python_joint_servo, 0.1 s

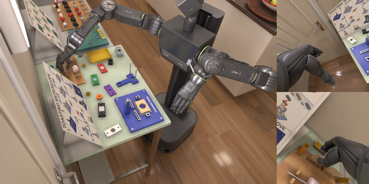R joints 113 58 -122 83 74 -53 52, 624 -411 88, 1 -1 -100, 94 -34 2, 16, tips 12 25 104, 20 54 105, 5 53 105, -8 34 55, -18 33 50. L joints 150 64 -118 111 97 -79 42, 470 280 297, 0 0 -100, -100 4 0, 81, tips 13 10 103, 18 -89 104, 3 -90 105, -11 -90 102, -24 -88 86. Torso joints 610. Base. Camera 1048 530 1046, -49 -42 -76, -70 71 6
right.servo_j([1.980, 1.020, -2.132, 1.444, 1.291, -0.922, 0.902])
right.gripper.move(0.016)
right.move_thumb(0.012, 0.025, 0.104)
right.move_index(0.020, 0.054, 0.105)
right.move_middle(0.005, 0.053, 0.105)
right.move_ring(-0.008, 0.034, 0.055)
right.move_little(-0.018, 0.033, 0.050)
left.servo_j([2.618, 1.120, -2.068, 1.945, 1.700, -1.371, 0.737])
left.gripper.move(0.081)
left.move_thumb(0.013, 0.010, 0.103)
left.move_index(0.018, -0.089, 0.104)
left.move_middle(0.003, -0.090, 0.105)
left.move_ring(-0.011, -0.090, 0.102)
left.move_little(-0.024, -0.088, 0.086)
torso.move(0.610)
base.move(0.000, 0.000, 0.000)

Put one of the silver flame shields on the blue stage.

right.servo_j([1.941, 1.026, -2.137, 1.459, 1.242, -0.880, 0.951])
right.move_thumb(0.013, 0.025, 0.104)
right.move_middle(0.006, 0.054, 0.105)
right.move_ring(-0.009, 0.034, 0.055)
